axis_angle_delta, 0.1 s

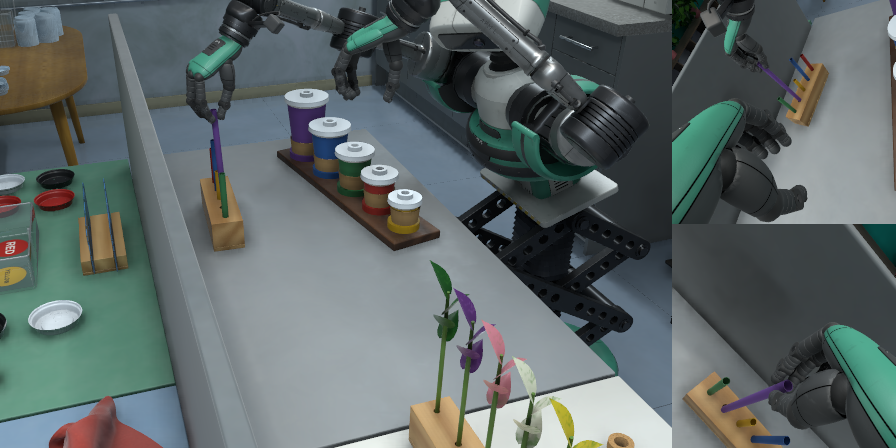R 726 5 1032, -1 0 -100, 97 25 -1, 5, tips 15 38 124, 21 58 125, 3 56 125, -12 52 121, -28 54 109. L 499 204 1112, 1 0 -100, -71 70 0, 44, tips 15 -17 124, 21 -76 126, 4 -76 125, -12 -77 122, -28 -79 110. Base. Camera 922 1284 1495, -28 -83 -48, -95 32 0

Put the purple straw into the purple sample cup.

right position: -1.2 -1.3 3.2; rotation: -0.02 -0.01 -1.00 1.4; gripper: 0.0; thumb: 0.0 0.3 -0.1; index: 0.0 -0.1 0.0; middle: 0.0 -0.2 -0.1; ring: 0.0 0.1 0.0; little: 0.0 0.0 0.0
left position: 0.0 0.0 0.0; gripper: 4.4; thumb: 0.0 0.1 0.0; index: 0.0 0.0 0.0; middle: 0.0 0.0 0.0; ring: 0.0 0.0 0.0; little: 0.0 0.0 0.0
base: 0.0 0.0 0.0
